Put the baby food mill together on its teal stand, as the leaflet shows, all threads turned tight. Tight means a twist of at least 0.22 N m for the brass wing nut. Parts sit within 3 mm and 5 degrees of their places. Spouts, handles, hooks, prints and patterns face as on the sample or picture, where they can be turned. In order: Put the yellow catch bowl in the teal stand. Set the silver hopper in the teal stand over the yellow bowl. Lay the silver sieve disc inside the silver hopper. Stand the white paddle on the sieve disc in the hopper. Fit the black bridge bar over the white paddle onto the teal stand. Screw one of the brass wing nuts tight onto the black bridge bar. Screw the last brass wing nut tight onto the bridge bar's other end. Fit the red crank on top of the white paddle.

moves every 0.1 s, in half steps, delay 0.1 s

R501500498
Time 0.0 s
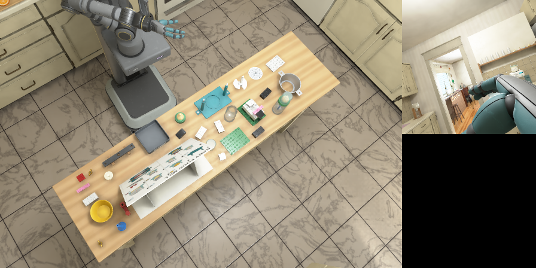C571 R499763453595521522528463411081t513490603i518589604m503590605e380787500

hold
Re496506488
Re494510481
Re492512476
Re493512474
Re493512472
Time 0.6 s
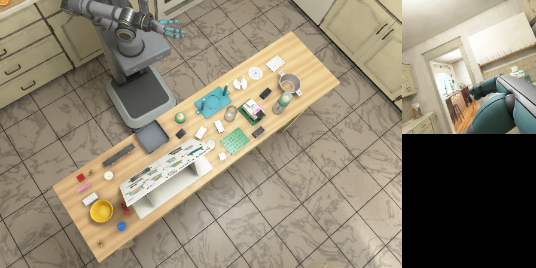C571 R499763453595521522528463411081t513490603i518589604m503590605e379788497

Re492516469
Re492518465
Re492522459
R495504492501504503500t500505501i500495501m500494500e492520469
R486516480502512505500t500511501i500489501m500489500e492514499
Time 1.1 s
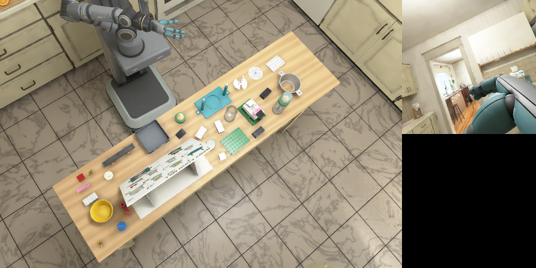C571 R499763454595521522528463411081t513490603i518589604m503590605e377792491

R473528464503522510500t500511501i500488501m500488500
R462540452505530515500t500512500i500489500m500488500
R455546445506536519500t500511500i500489500m500488500
R450552439508540520500t500511500i500489500m500488500
R449554436508540520500t500512500i500489500m500488500
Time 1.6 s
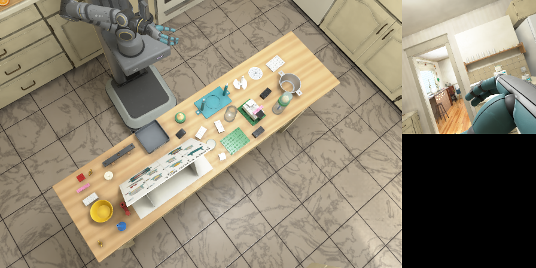C571 R493769446596527508517467407055t513505605i518572606m503573605e376793496

R450554434510542519500t500511500i500488500m500488500e515482563
R450554434512540519500t500510500m500489500e514484544
R450554434512542519500t500509500i500494500m500495500e512486526
R450556434512540519500t500503500i500496500m500497500e509488510
R449556432515540518500e508486496
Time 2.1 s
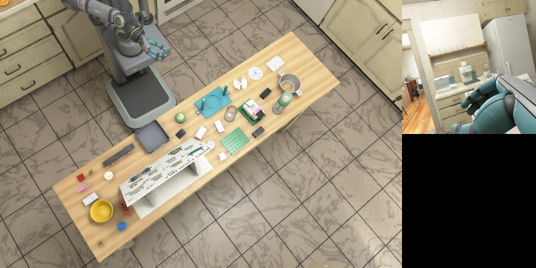C571 R483781432590541483493475403023t513521605i518557606m503556605e378790508

R449554432515540518500t500505498i500495498m500497499e512480492
R449552430515542516500t500502500i500499500m500499500e517474489
R449548430515542516500i500501500e526466493
R448548427518540515500e531462486
R446546427518540515500e543450493
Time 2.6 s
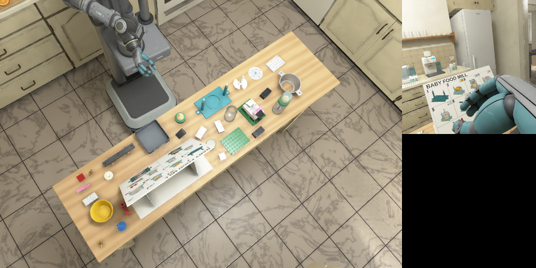C571 R471792418576554464468482407017t513524604i518554605m503554605e381786506

R444546426520540514500
R443542423520540514500
R444540421521540512500
R443538419521540512500
R443536419522540510500e572450461
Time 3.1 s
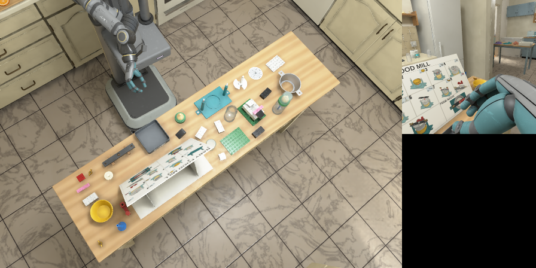C571 R459802402558567453444491417018t513524605i518555605m503555605e391775503

R439534417522540508500e575456453
R440534416523540507500e582460447
R439530417521538506500
R444526421521536506500
R451518432518530504500e583480450
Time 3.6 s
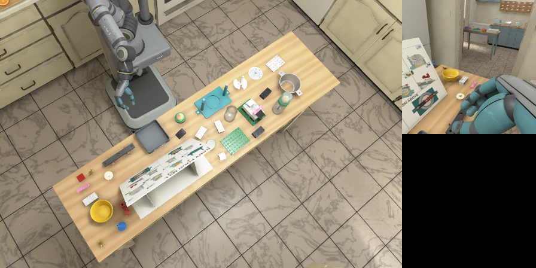C571 R446810385540578452423500436018t513524605i518555605m503555605e408766494

R462510447512522502500
R475504465508514501500
R485502482504508500500
hold
R499502497500502500500
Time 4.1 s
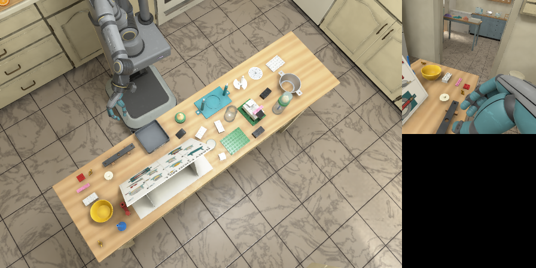C571 R438813374532583454414504448018t513524605i518555605m503555605e418764485

R503500499
hold
hold
B503495501
B508486502
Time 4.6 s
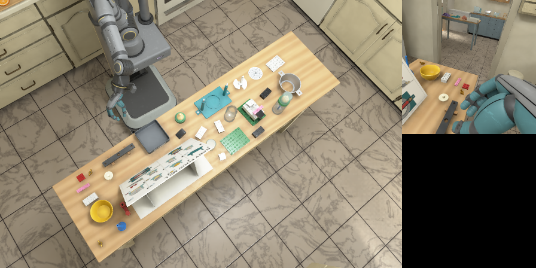C571 R438813374531583454414504449018t513524605i518555605m503555605e418764484

B515476504
B521466506
B527458507
B531450508
B534445509
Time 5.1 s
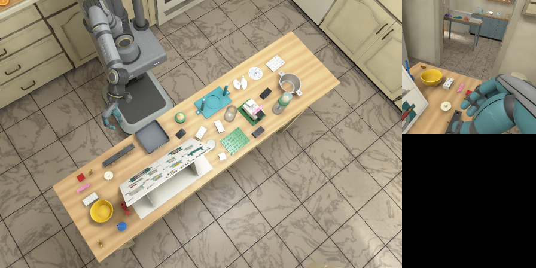C571 R433813361532583454415504448018t513524605i518555605m503555605e412764471

B536442511
B538440511
B538440510
B537442510
B534446509
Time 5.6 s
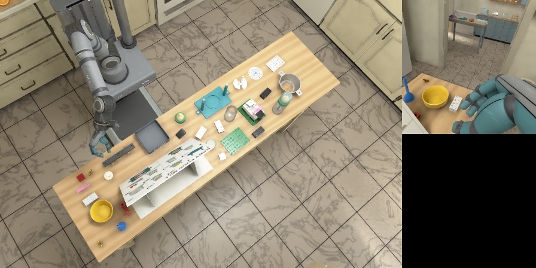C571 R424813330533583455417504445018t513524605i518555605m503555605e399764439

B530451509
B526458507
B521466506
B515476504
B508486502
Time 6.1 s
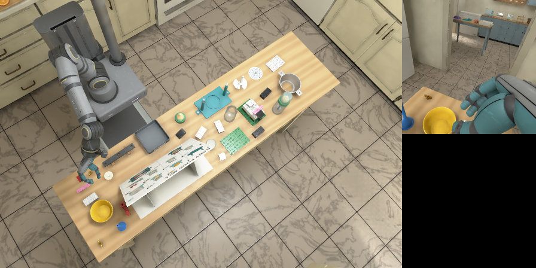C571 R417813305535583456418504443018t513524605i518555605m503555605e389764413

hold
hold
hold
hold
hold
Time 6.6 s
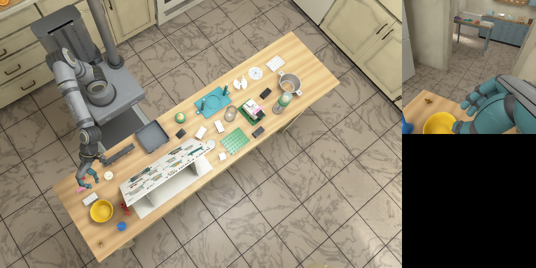C571 R416813302535583456418504442018t513524605i518555605m503555605e387764410

R483516503504506500500
R463534509509512500500
R440558514515522501500
R426572516517526501500
R424584506520532500500
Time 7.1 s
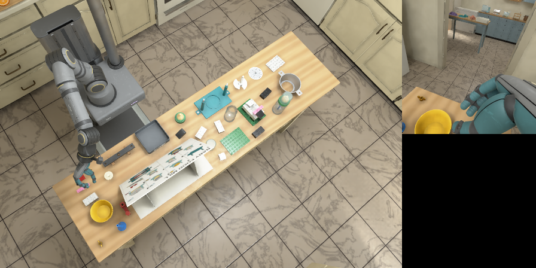C571 R411818303532585458415506447018t513524605i518555605m503555605e387764410

R430588489522534499500
R459584456523534498500
R487580425524534496500
R508578402522532495500
R516578395521530497500
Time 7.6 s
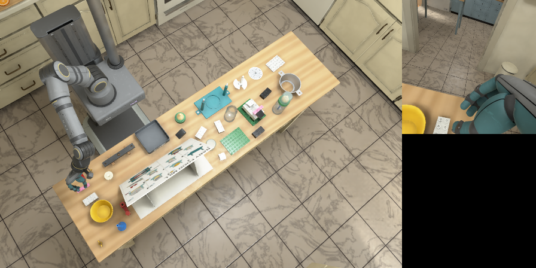C571 R399835299525590465406514470018t513524605i518555605m503555605e381772395

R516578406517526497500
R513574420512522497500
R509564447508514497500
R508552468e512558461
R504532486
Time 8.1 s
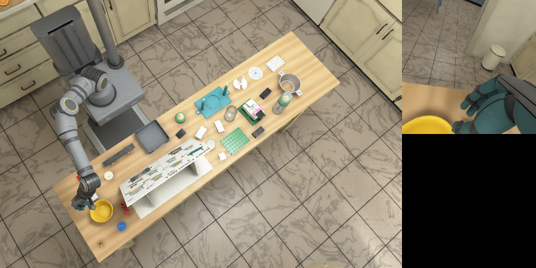C571 R401851281521594473402519490018t513524605i518555605m503555605e387793371

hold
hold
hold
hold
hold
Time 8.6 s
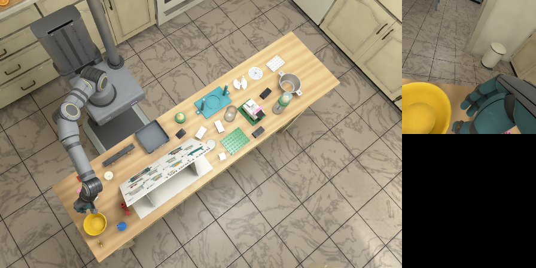C571 R402855279522594473402520490018t513524605i518555605m503555605e387797368

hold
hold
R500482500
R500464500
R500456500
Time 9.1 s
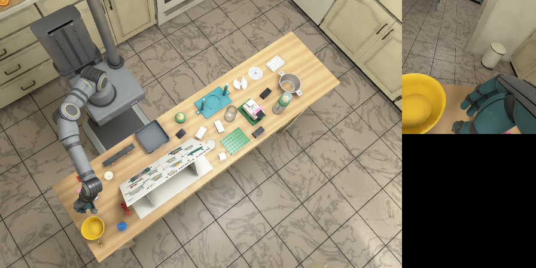C571 R402855279522594473402520490018t513524605i518555605m503555605e387797369

R500460500
R502476501
hold
hold
R500498500
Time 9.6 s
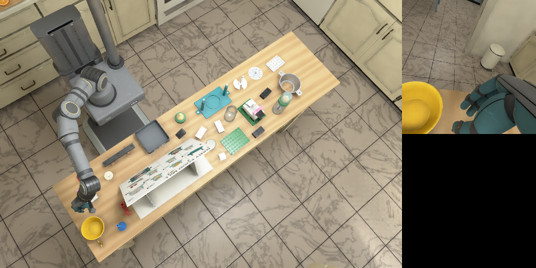C571 R402848279522594473402520490018t513524605i518555605m503555605e387795369

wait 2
B500496500
B500484500
B500467500
B500453500
B500446500
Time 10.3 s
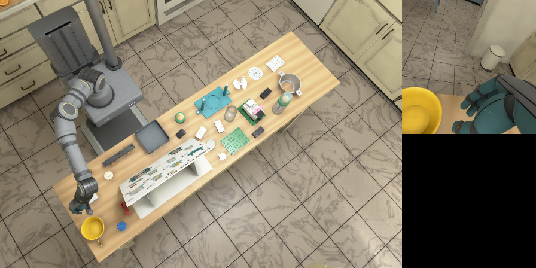C571 R398847276521594472402519490018t513524605i518555605m503555605e383795366

B500448500
B500456500
B500471500
hold
hold
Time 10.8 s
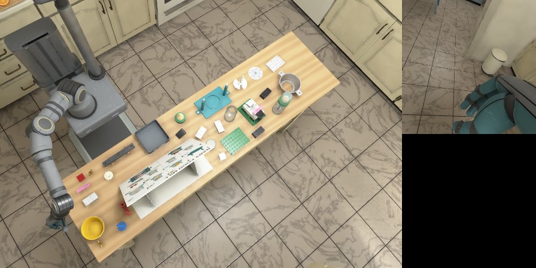C571 R378848261522594473402520490018t513524605i518555605m503555605e364795352

hold
hold
hold
hold
hold
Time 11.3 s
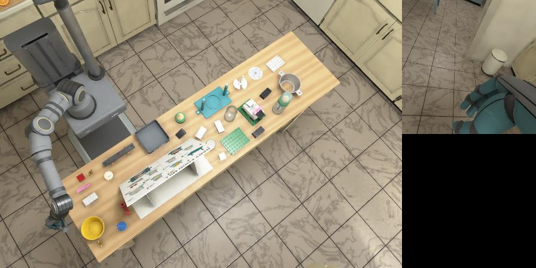C571 R378848261522594473402520490018t513524605i518555605m503555605e364795352

R524506500
R551512500
R578518499500498500500
R587522499
R570528497
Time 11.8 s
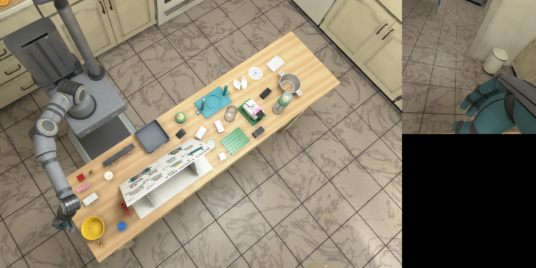C571 R387850261522594473402520490018t513524605i518555605m503555605e367796350

R544534496
R517526497
hold
hold
R500500500
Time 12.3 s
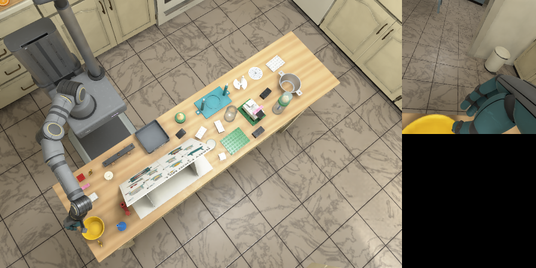C571 R394855261522594473402520489018t513524605i518555605m503555605e373800348

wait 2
R503516499
R504530495
R507542494
R505542494t500504500i500497500m500497500
R505540494t500506500i500495500m500495500
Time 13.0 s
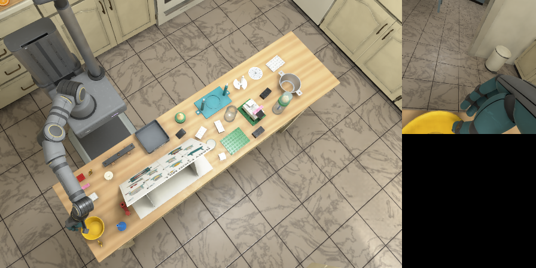C571 R395859260522594473403520490018t513524605i518555605m503555605e373802347

R504534495t500506500i500495500m500494500
R504524497t500506500i500495500m500494500
Rt500505500i500495500m500494500
Rt500505500i500495500m500494500
Rt500505500i500494500m500495500
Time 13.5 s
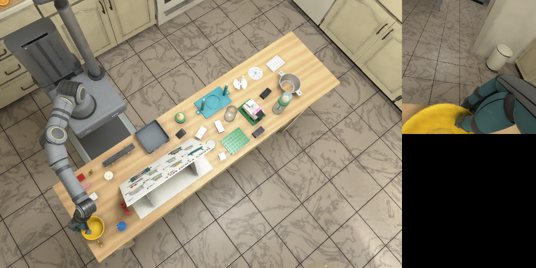C571 R395865259522594473403520489002t513532605i518547606m503546606e374805346

Rt500503499i500498499m500498499
Rt501509497i500496498m500498498
Rt501514494i499493496m500496497
Rt501512495i499494497m500496498
Rt501512496i499492497m501495498
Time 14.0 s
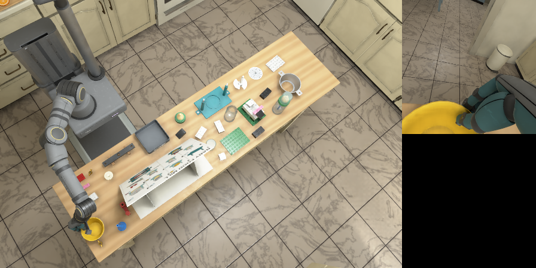C571 R395865259522594473403520489000t513535604i518545605m503545605e374805346

hold
hold
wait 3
R500474500
R499448502
R495418506
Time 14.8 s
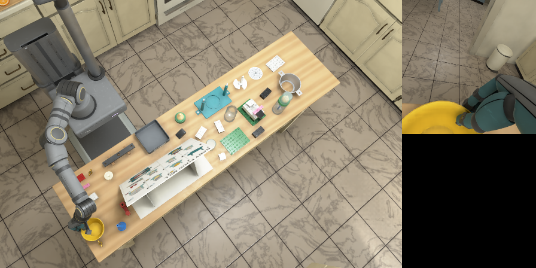C571 R395865259522594473402520489000t513534605i517545605m504544606e374805346

R491402514
R486386520
R486374524t501514494m500494497
R485364528t502515494i499491497
R482362529500502500500t502517493i499490496m500493497
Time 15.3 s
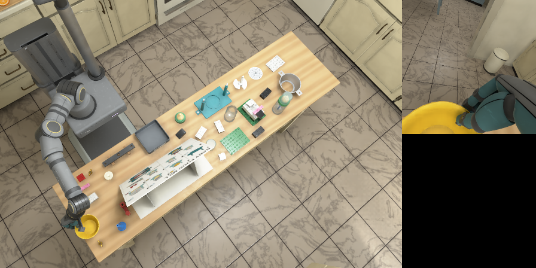C571 R394844262522594473403520489000t513534605i517545605m504544606e372796350

R480362533
R476370537
R466398553
R459430565
R460466567
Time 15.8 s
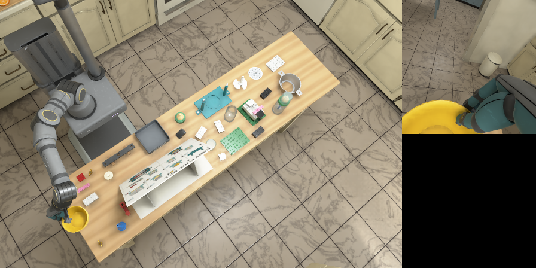C571 R389817269522594472402520490000t513535605i517545605m504544606e371786357

R467486555
R479498534
hold
Rt501514494i500492496m500495497
Rt501512495i501493497
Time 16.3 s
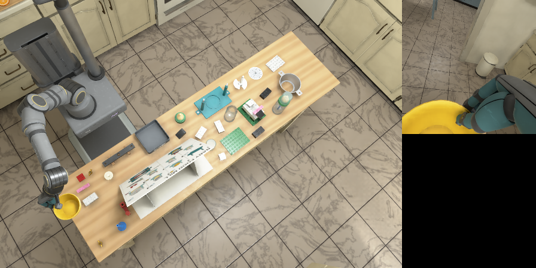C571 R383813280522594472402520490000t513535605i517545605m504544606e363777367

hold
Rm500496498
Ri499494498 B500501500
B500505500
B499511500
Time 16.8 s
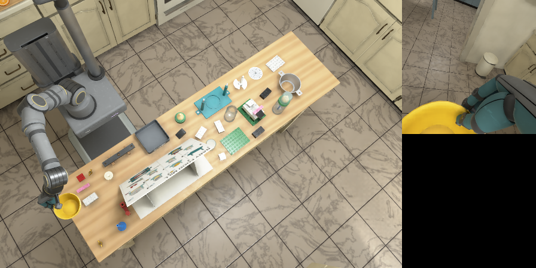C571 R383813280522594472402520490000t513534604i518545605m504544605e363777367

B499518500
B498524500
B498530500
B498536500
B498542500
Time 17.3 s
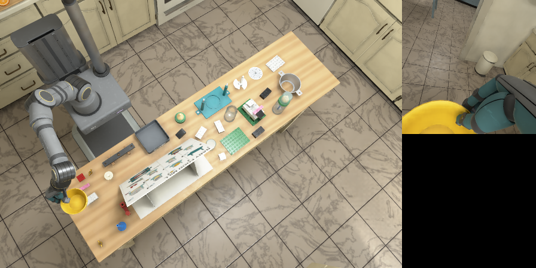C571 R390813286522594472402520490000t513534604i518545605m503544605e370777373

B497547499
B496551499
B496556500
B496560500
B496565500
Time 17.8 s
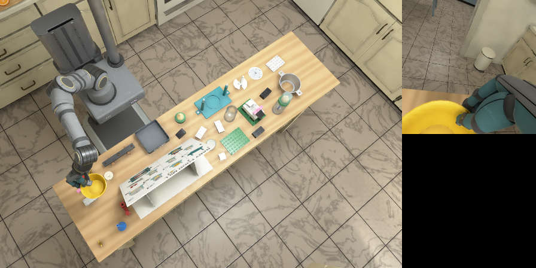C571 R408813301522594472402520490000t513534604i518545605m503544605e388777389

B496568499
B496571499
B496573499
B495576500
B495578500
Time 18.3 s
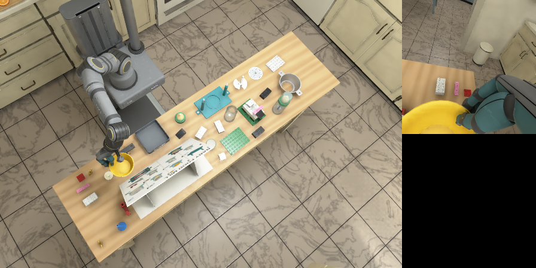C571 R434813324521594472402520491000t513534604i518545605m503544605e415777411

B495579500
B495579499
B495579499
B495579500
B495579500
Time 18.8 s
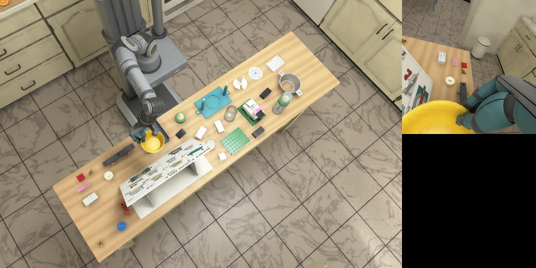C571 R465813350521594472402520491000t513534604i518545605m503544605e445777437

B495577500
B495575499
B495573499
B496570499
B496567500
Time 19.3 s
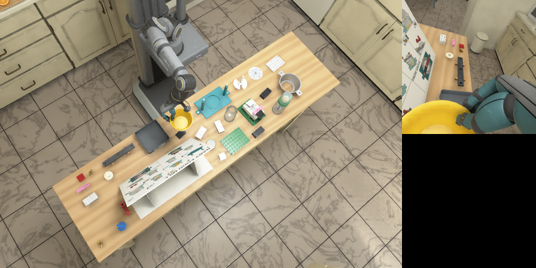C571 R494813375521594472402520491000t513534604i518545605m503544605e475777462

B496563500
B496559500
B497554500
B497550500
B497545499
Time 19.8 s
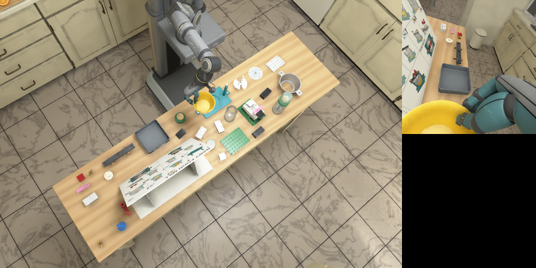C571 R518813395521594472402519491000t513534604i518545605m503544605e499777482

B497540499
B498534500
B498528500
B499522500
B499515500
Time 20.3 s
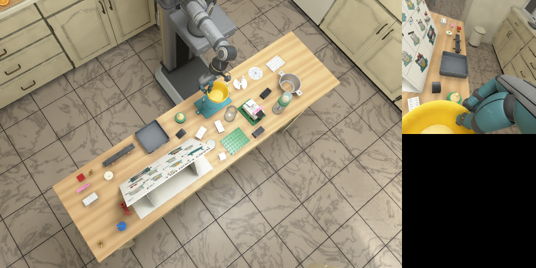C571 R533813407521594472402519491000t513534604i518545605m503544605e514777494

B500509500
hold
hold
hold
hold
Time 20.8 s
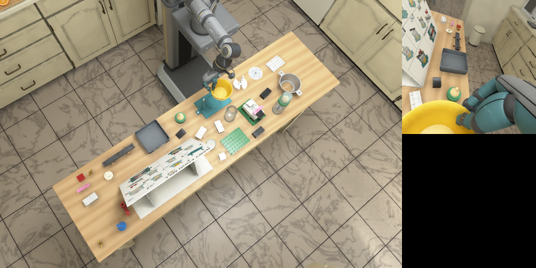C571 R536813410521594472402520491000t513534604i518545605m503544605e517777497

hold
R498526508
R495558515
R492594527499498497500
R491616533
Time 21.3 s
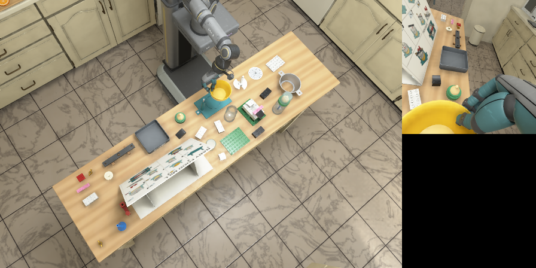C571 R536818411521594472402519491000t513534604i518545605m503544605e516777498

R491630538499496497500t500513495i499492496m500495497
R491634540t501515494i499491496m500494497
R491630538501498498500t501516493i499490496
R491620533501498498500
R494598522
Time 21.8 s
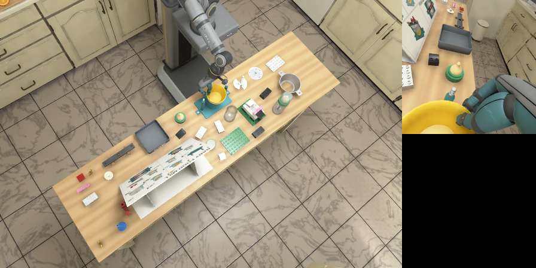C571 R534845419523593472403521489000t513535604i517545605m503544605e509776502

R497572512
R500542504
Rt500511496i500493497m501496498
hold
hold
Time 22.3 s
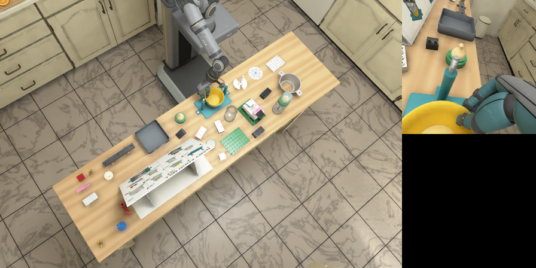C571 R533857421524593472403521488000t512534604i518545605m503544605e508778500

Rt501512496i499494498
hold
hold
R501500498
R501504498501500498500
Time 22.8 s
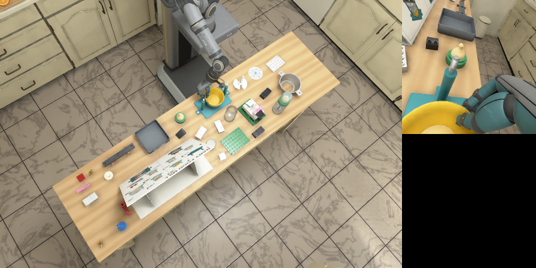C571 R533857421524593472403521488000t512534605i517545605m503544605e508778500

R501510498
R498514499502500496500
R498514499
R498514499
R500514500499500497500
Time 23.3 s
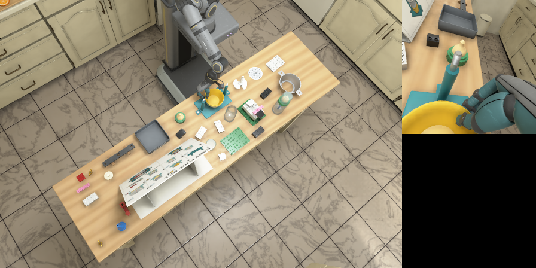C571 R533859421525593473403523489000t512534605i517545605m503544605e507779500

R501514498
R501514498
R501514498
R500514500
hold
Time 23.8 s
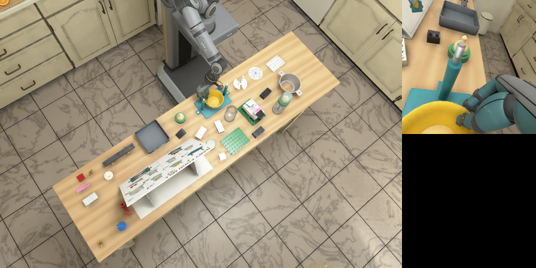C571 R533862421526592472404524488000t512534605i517545605m503544605e506780499

R500504500
hold
hold
Rt500509497i500495498m500497499
R500498500t500502499i500499499m500499499
Rt500499500i500501500m500501500
